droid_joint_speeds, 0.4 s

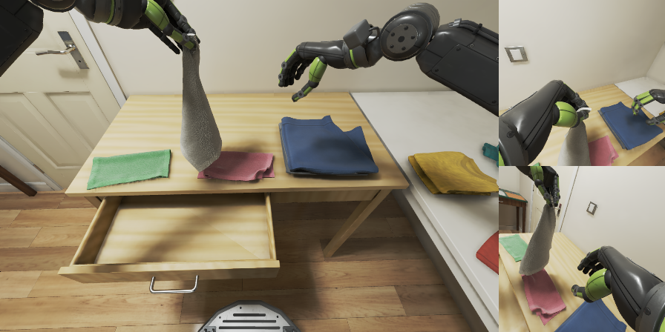R joints 98 49 -81 98 97 -46 20, 552 -95 1103, 9 41 -91, 79 52 32, 33, tips 15 23 125, 21 70 125, 4 71 125, -13 71 122, -28 72 110. L joints 96 48 -67 91 91 -56 53, 581 122 1192, 8 -68 -73, -98 7 -18, 0, tips 14 -41 124, 21 -53 126, 1 -50 127, -12 -47 122, -28 -49 110. Torso joints 379. Base. Head 0 49. Camera 102 0 1345, 66 0 -75, 0 -100 0

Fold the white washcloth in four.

[-0.06, 0.06, -0.01, 0.07, -0.06, 0.08, 0.06, 0.66, 0.000, 0.000, 0.000, 0.000, 0.000, 0.000, 0.000, 0.000, 0.000, 0.000, 0.000, 0.000, 0.000, 0.000, 0.000, 0.00, 0.00, -0.01, 0.01, -0.02, 0.00, 0.15, 1.00, 0.000, 0.000, 0.000, 0.000, 0.000, 0.000, 0.000, 0.000, 0.000, 0.000, 0.000, 0.000, 0.000, 0.000, 0.000, 0.001, 0.000, 0.000, 0.000, 0.00, 0.00]
